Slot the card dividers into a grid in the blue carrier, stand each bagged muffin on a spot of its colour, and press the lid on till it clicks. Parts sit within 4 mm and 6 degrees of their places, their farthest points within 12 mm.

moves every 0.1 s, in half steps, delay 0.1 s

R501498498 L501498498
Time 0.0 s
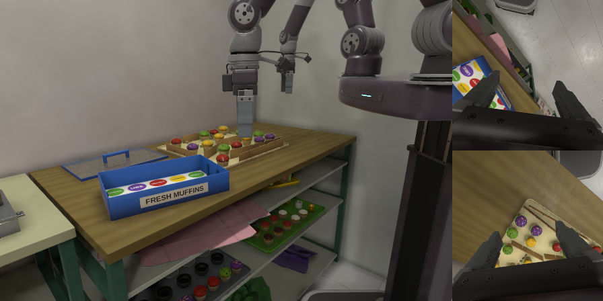C515 R567526567500600500498500400094e590418526 L507535400501600500498500400094e555427397

B500500504
B501499514
B502499528
L502500497 B503499542
R502498497 B504498554
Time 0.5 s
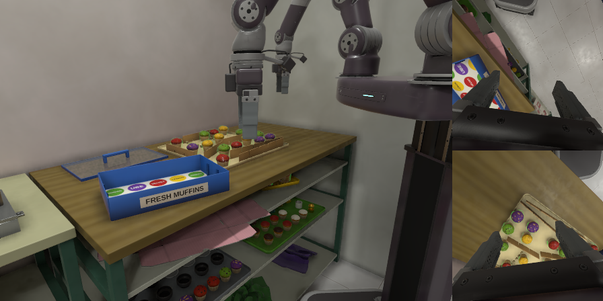C515 R560526564500600500504500400094e586418525 L509535394501600500504500400094e556427394

B504497563
B505497572
B505498575
L503498499 B505498576
B505498574
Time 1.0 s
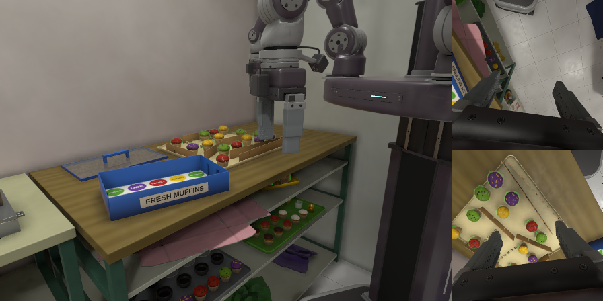C515 R529526546500600500528500404094e565418515 L522535368501600500528500404094e567427381

B505497570
B504498563
B503498553
B503499542
B502499528
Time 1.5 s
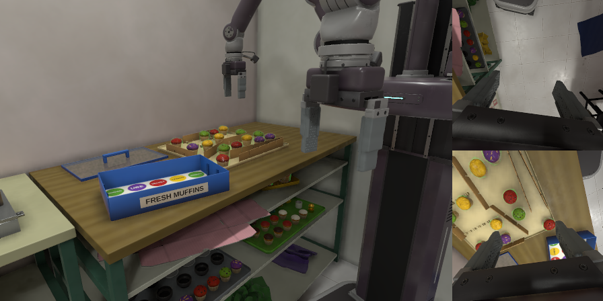C515 R505526522500600500550500413094e546418499 L539535347500600501549500413094e581426370

B501499514
B503495511
B510487523
B518477541
B525469555
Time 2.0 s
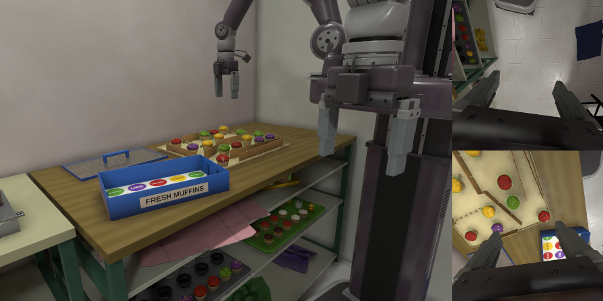C515 R496526514499600500557501417094e539418494 L544535343500600501556501417094e583427368

B528467560
B526469557
B520474547
B512484530
hold
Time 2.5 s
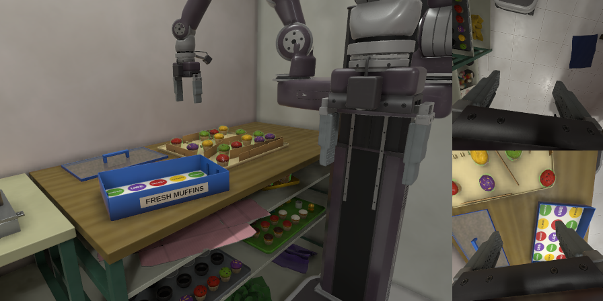C515 R463527494501600500571500430094e511418483 L543535336501600501571500430094e579427368

hold
hold
hold
hold
hold
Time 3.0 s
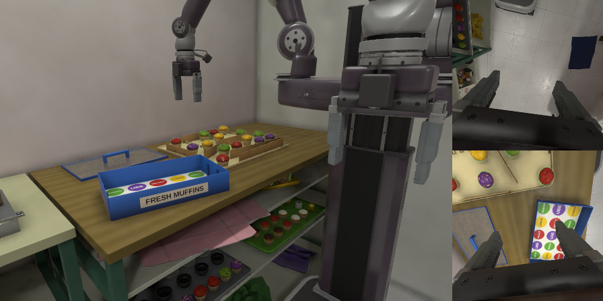C515 R464526493500600500572500430094e509418482 L545535335500600501572500430094e580426368

hold
hold
hold
R503506499e498508499 L503506499e498508499
R500522500e498524499 L500522500e498524499
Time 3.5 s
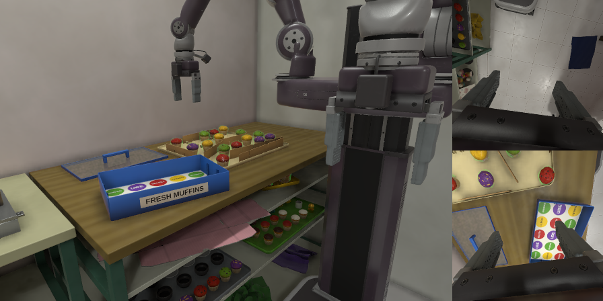C515 R464526494500600500572500430094e509418482 L545535335500600501572500430094e579426368

R500538500e498538499 L500540500e498540499
R503548499e497546501 L502548501e498548499
R504550500e495548501 L504550500e497548498
R504546500e497546501 L504546500e498546499
R502536501e503540499 L503536499e502540501
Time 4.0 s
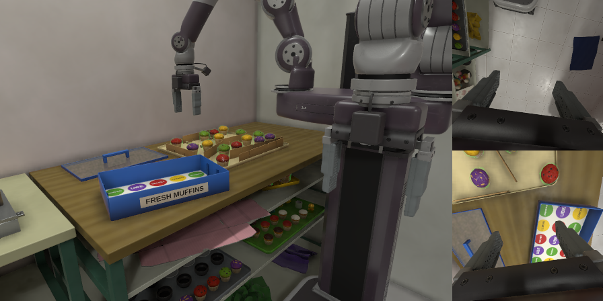C515 R464538493500600500572500430094e508427482 L545547335500600501572500430094e579436367

R503520499e508530498 L503520499e504530505
hold
hold
hold
hold
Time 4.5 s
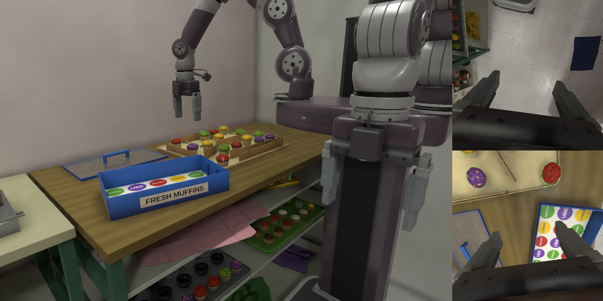C515 R464542493500600500572500430094e509434482 L545551335500600501572500430094e579442368

L502500501
R513496506500500500466
R531494514
R552490522
R568486530
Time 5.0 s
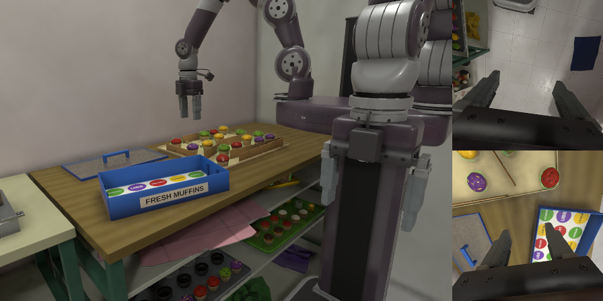C515 R467542495500600500572500430060e510433482 L545551335500600501572500430094e579442368

R585482538500498500500
R601480545
R609480548
R609480548
R598482543501498498500
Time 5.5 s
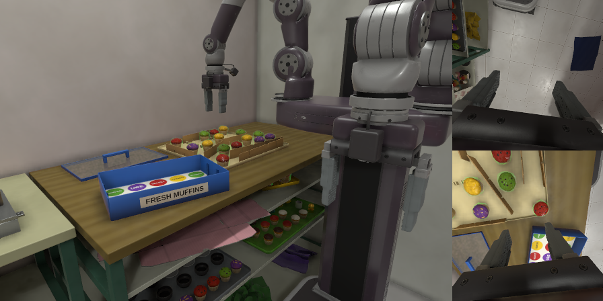C515 R491537506499600500572501431060e526426484 L545551335500600501572500430094e579442368

R581486536
R567488529
R549490523
R531494514
R515498507
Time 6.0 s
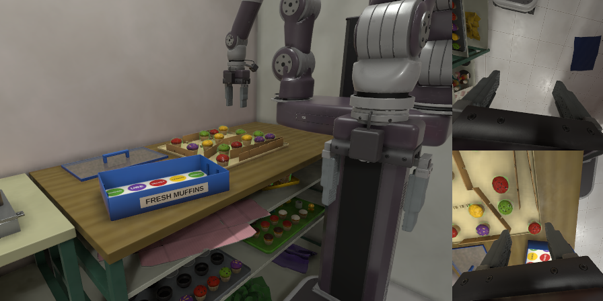C515 R509534514499600500573501431060e539423483 L545551335500600501572500430094e579442368

hold
hold
hold
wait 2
R503496502
hold
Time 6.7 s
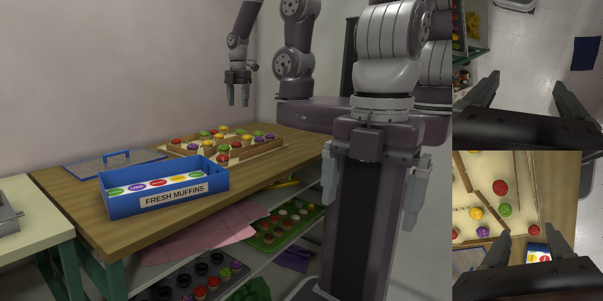C515 R510534514500600500573500432060e539423483 L545551335500600501572500430094e579442368

hold
hold
R514510508
R527524517
R538536526500498500500
R547542534
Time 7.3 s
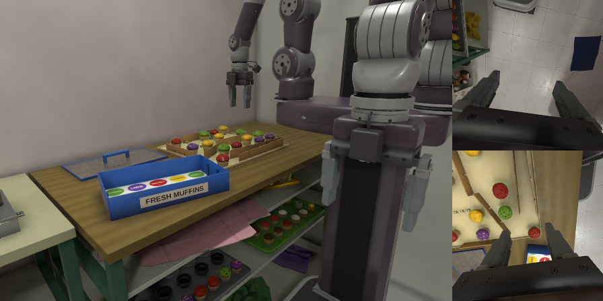C515 R512536516500600500573500432060e539423485 L545551335500600501572500430094e579442368

R558552543500498500500
R565560547
R568560546501498498500
R564558544503498499500
R556550539503498499500
